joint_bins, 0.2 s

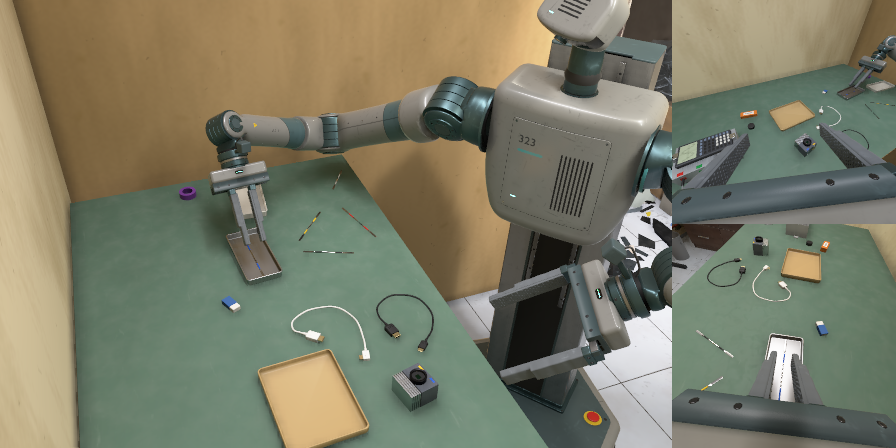R joints -27 56 50 107 -79 95 -58, 384 -559 67, 35 54 -77, 84 -54 0, 26. L joints 53 40 -29 131 -101 77 17, 547 80 253, 37 -75 -54, -85 -51 12, 128. Torso joints 632. Camera 1274 265 981, -67 -45 -59, -56 83 -1

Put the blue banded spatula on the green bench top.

128 127 128 127 127 128 126 52 128 128 128 128 128 128 128 255 128
